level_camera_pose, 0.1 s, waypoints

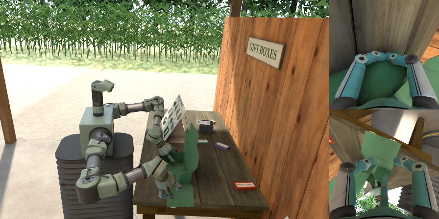R 69 800 973, 31 84 44, -94 20 26, 50, tips 0 -33 147, 28 17 147, -28 16 147. L 111 885 1361, 62 78 5, 60 -52 60, 5, tips 0 11 143, 6 1 140, -12 -6 144. Base. Camera 904, 2 36 93, 100 -5 0
R517700493531584544406520526050t500500500i500500500m500500500 L528721590562578505560448560005t500500500i500500500m500500500 B500500500

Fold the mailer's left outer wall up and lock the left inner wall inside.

R518700493530585544405519526049i499500500m501499500 L528727593567573515555438555000t500493496i491501495m517509490
